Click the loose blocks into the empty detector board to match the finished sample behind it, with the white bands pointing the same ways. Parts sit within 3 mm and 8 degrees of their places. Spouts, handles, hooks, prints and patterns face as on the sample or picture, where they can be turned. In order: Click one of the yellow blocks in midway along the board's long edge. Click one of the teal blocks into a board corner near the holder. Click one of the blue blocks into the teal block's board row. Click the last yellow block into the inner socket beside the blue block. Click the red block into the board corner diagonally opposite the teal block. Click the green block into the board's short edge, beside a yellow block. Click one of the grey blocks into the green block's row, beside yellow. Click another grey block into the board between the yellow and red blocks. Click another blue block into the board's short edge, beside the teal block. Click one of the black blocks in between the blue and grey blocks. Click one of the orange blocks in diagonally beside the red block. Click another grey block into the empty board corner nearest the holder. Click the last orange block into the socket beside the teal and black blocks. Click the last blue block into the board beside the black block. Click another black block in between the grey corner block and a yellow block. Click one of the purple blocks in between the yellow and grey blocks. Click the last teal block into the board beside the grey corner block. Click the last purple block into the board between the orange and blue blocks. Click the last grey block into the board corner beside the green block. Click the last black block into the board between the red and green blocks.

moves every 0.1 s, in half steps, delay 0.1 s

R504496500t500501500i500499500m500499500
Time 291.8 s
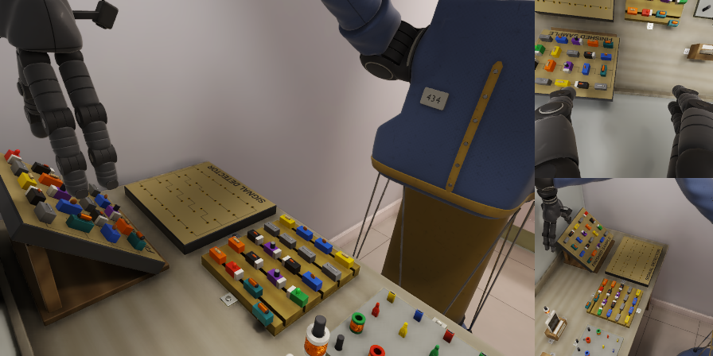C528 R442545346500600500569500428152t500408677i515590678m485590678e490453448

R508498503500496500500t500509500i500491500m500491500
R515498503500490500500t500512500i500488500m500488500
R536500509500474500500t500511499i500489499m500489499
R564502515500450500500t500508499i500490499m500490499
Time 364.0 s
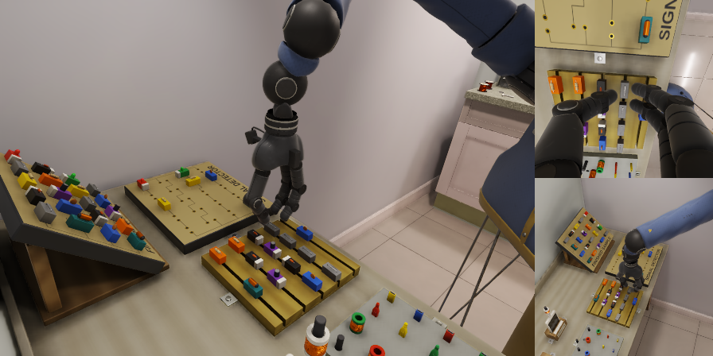C528 R509601403500600500574500568021t500478676i515521678m485521678e548462492

R504498498500500500500
hold
R502504499
R502514499
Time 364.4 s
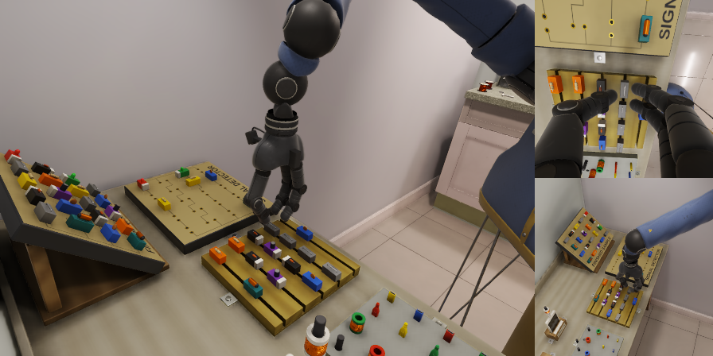C528 R509601402500600500574501568021t500478676i515521678m485521678e548462492

R502522499500502500500
R502524499
R502520499
R503514496
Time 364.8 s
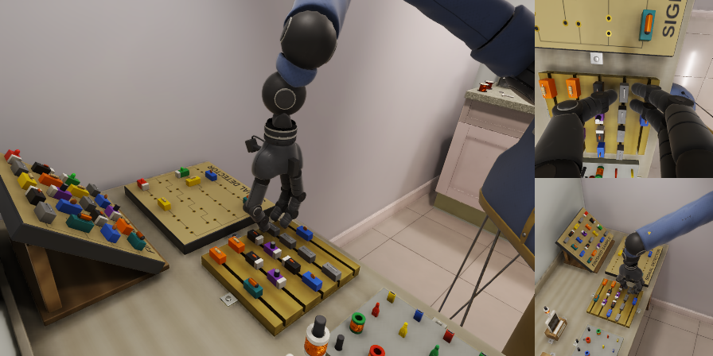C528 R510606403500600500574500567021t500478676i515521678m485521678e546465492

R503506496
R502500499
hold
hold
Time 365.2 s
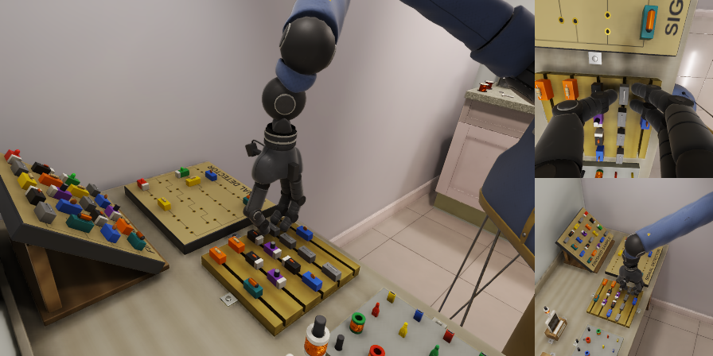C528 R510608403500600500574500567021t500478676i515521678m485521678e546467492

R501498497t500504500i500496500m500495500
Rt500505500i500495500m500494500
Rt500505500i500495500m500494500
Rt500502500i500495500m500494499
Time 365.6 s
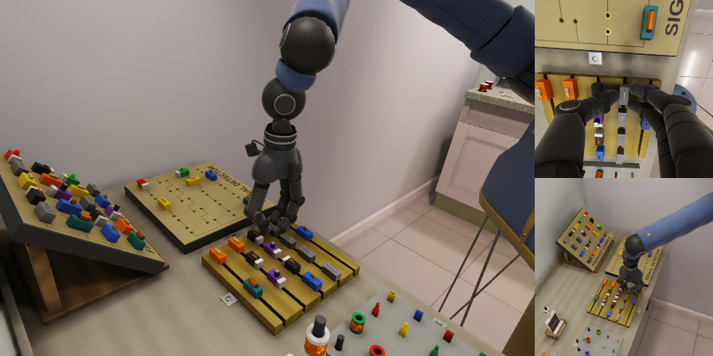C528 R510608403500600500574500567014t500481677i515518678m485517679e546467492

Rt500507497i500494498m500493497
Rt500523489i500483492m500482492
Rt500536479i500473486m500472486
Rt500539476i500470485m500469484
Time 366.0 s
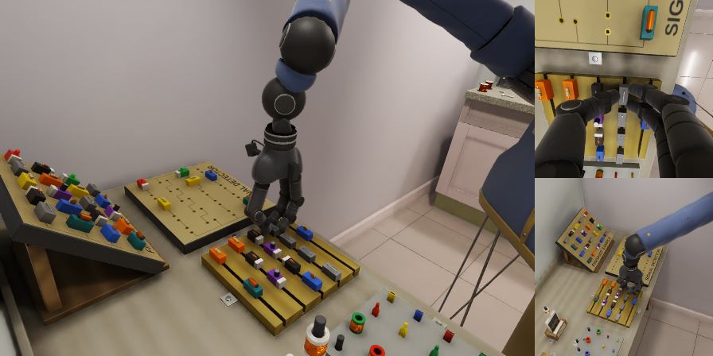C528 R510608403500600500574501567010t500483676i515515678m485515678e546467492

R502496499i500470485
R502486499
R502474499
R503460496m500468483
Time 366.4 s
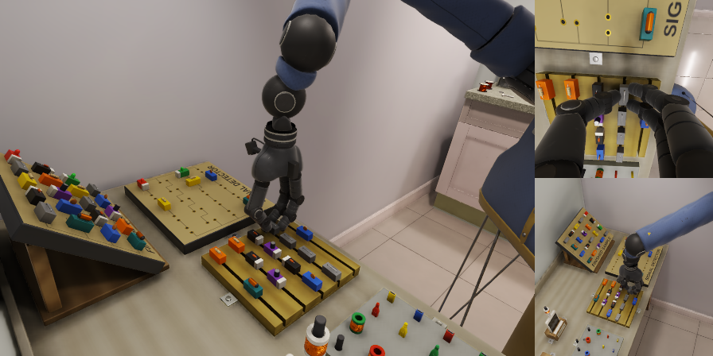C528 R509606403500600500574501567009t500484675i515515677m485515678e546466492

R500452500e515472503
R488452508
R474460520
R451476541
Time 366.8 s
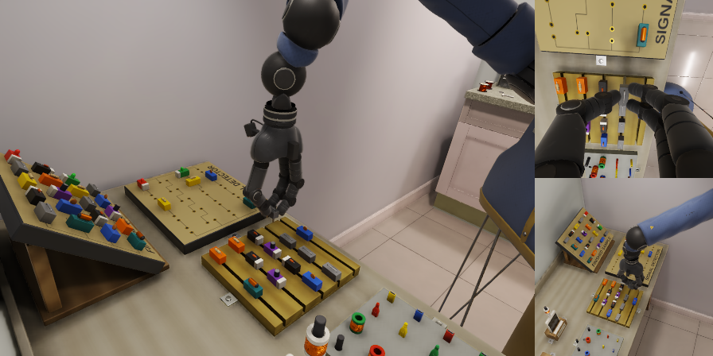C528 R508597404500600500574501567009t500484675i515515677m485515678e549460493

R431488558
R422496567502500499500
R419498571e499510512
R418498569502500499500e497508508
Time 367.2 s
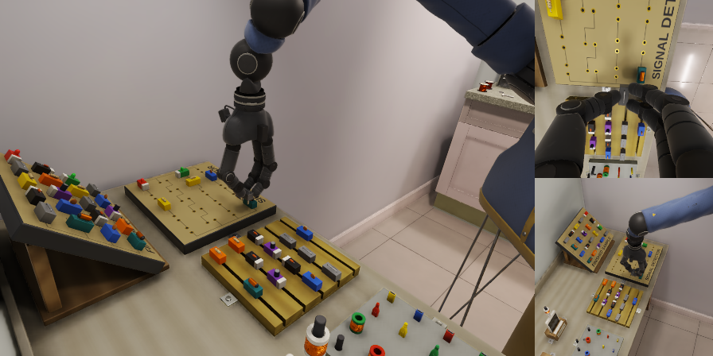C528 R492595417501600500574500567009t500484675i515515677m485515678e551461499

R420496568e489528517
R422502567e481546523
R430512561e481542512
R451520541503500501500e482534500
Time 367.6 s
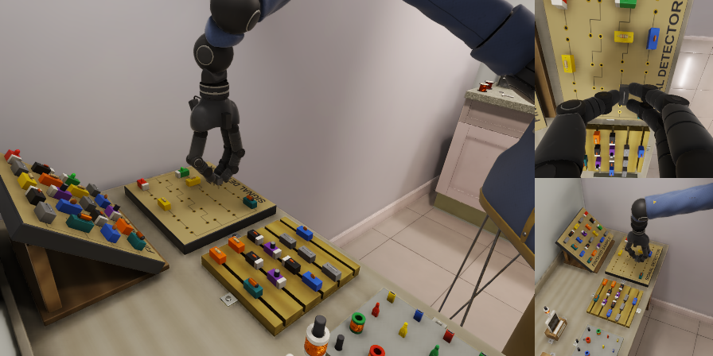C528 R475596432502600500574499567009t500484675i515515677m485515678e549466502

R472526521e479542504
R488526508e482542509
R498520501e488536511
R504508498e492522506
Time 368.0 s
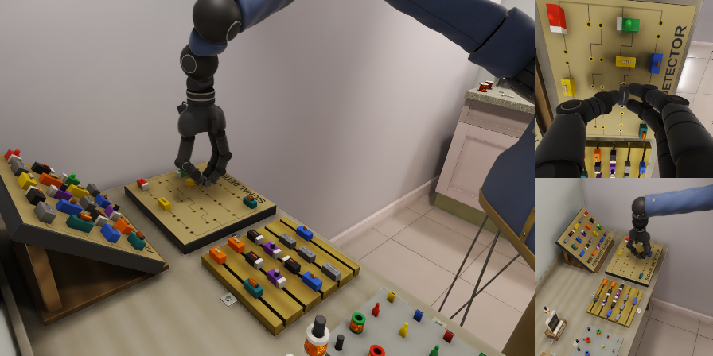C528 R469601437502600501574498567009t500484675i515515677m485515678e546473504

R504502498
hold
hold
R501500497500498500500
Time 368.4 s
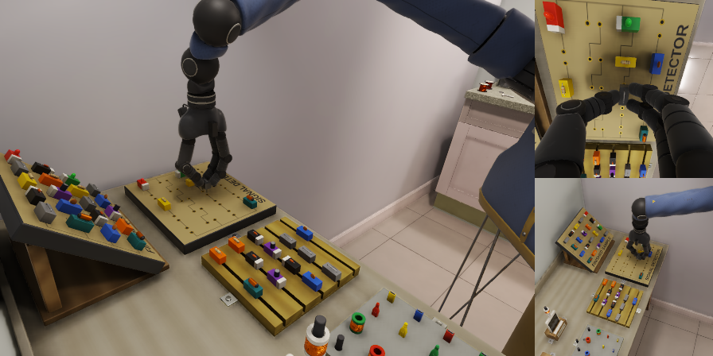C528 R469603437501600501574498567009t500484675i515515677m485515678e545475505

R501502497500496500500
R502508499
R502512499
hold
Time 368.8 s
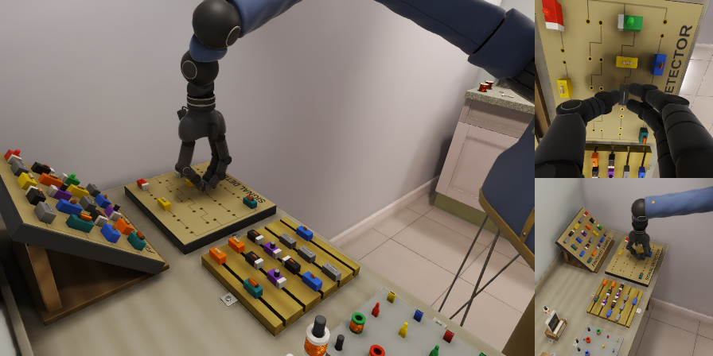C528 R469604437502600501573498568009t500484675i515515677m485515678e545476505

R501500497
hold
hold
R502508499
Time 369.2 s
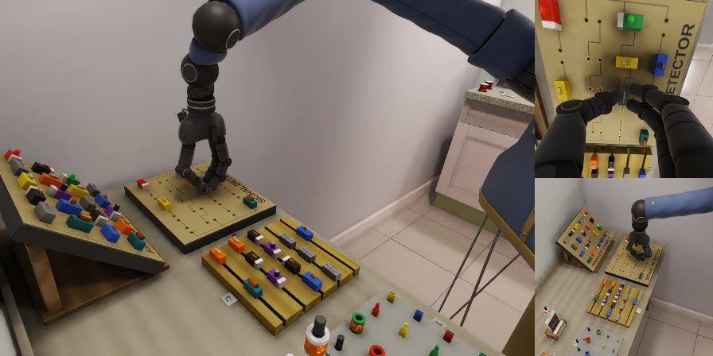C528 R469605437502600501573498568009t500484675i515515677m485515678e544477505

R502518499
R502524499
R504524498t500537478i500469484
R504528500
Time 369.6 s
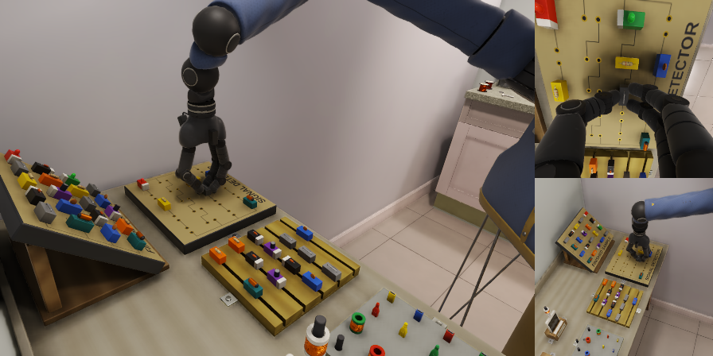C528 R469607437501600501573498568009t500484675i515515677m485515677e544478505

R504532500
R503534501
R504530500
R502518499
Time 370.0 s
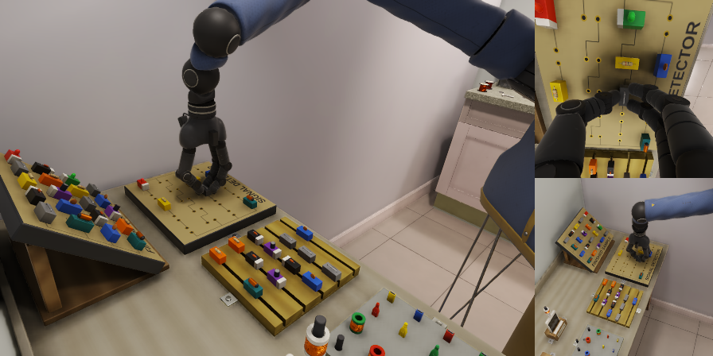C528 R469608437501600501573499568009t500484675i515516677m485515677e543479505

R502506499
R502498499
R501494497
R501494497
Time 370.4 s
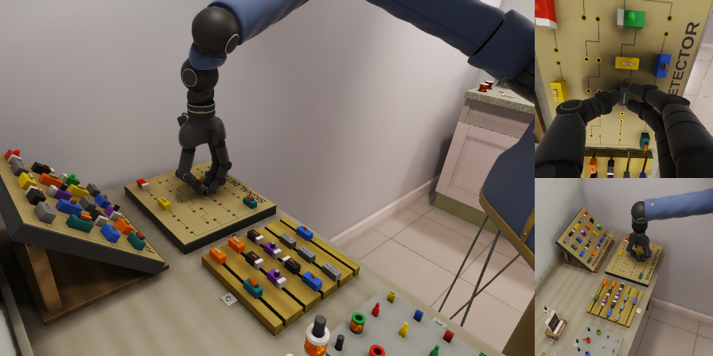C528 R469607437502600501573498568009t500484675i515516677m485515677e544479505

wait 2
Rt500520491i500484494m500483494
Rt500501500i500499500m500499500
Rt500499500i500501500m500501500
R501494497t500498499i500502499m500502499
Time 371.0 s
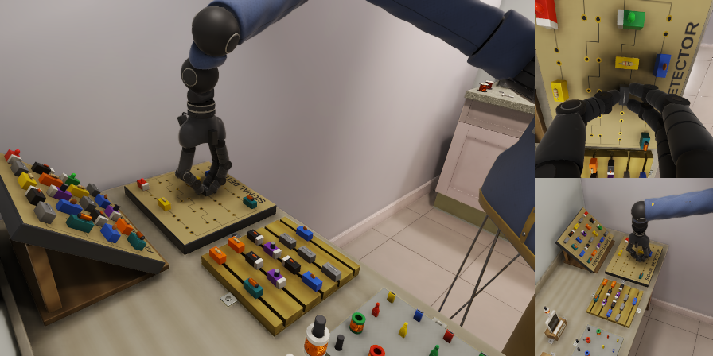C528 R469607437502600501573498568011t500483675i515517678m485516678e544478505

R502486499t500498499i500501499m500501499
R504476498
R503468496t500500501i500501500m500501500
R505464493t500499501m500502500
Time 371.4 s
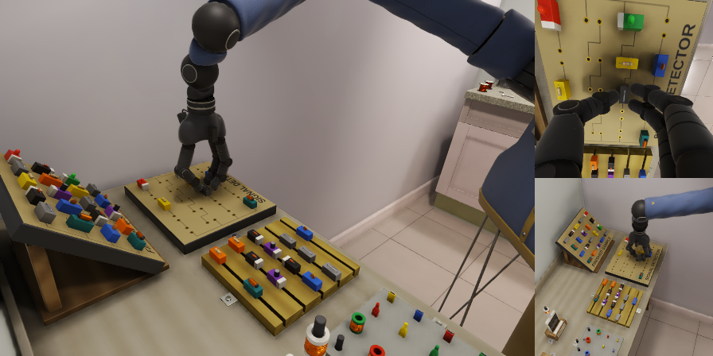C528 R469605437501600501573498568015t500481675i515519677m485518678e544477505

R518468482t500498501i500502501m500503500
R535480467t500497501e505486493
R556492447
R574496429500502500500
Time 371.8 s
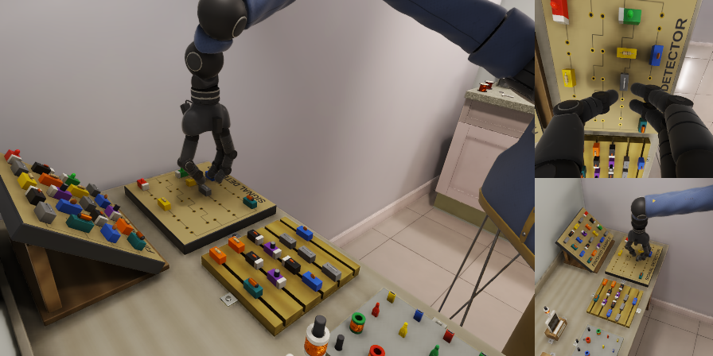C528 R472599433501600501573499568019t500479676i515520678m485521678e546473505

R582496420
R584498419500502500500
R585498416500502500500e492498475
R589498414e491496469
